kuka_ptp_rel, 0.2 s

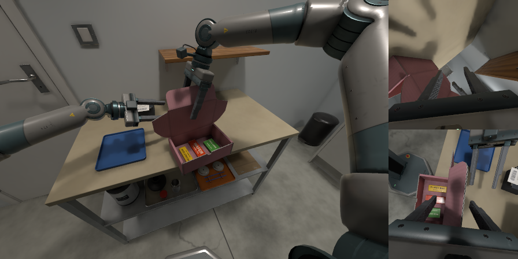R joints 124 30 -115 94 -49 70 -52, 606 -89 194, -4 29 -96, 97 24 3, 100. L joints 84 44 -85 103 -59 23 -71, 680 12 156, 29 -91 -30, 85 10 52, 64. Torso joints 530. Base. Camera 139 -17 484, 75 -16 -65, -21 -98 0

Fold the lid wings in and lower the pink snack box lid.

R: PTP_REL {A1 -0.41, A2 0.18, A3 0.65, A4 -0.89, A5 1.07, A6 0.96, A7 -0.95}
L: PTP_REL {A1 -0.15, A2 -1.01, A3 2.44, A4 -5.59, A5 5.67, A6 6.99, A7 0.78}
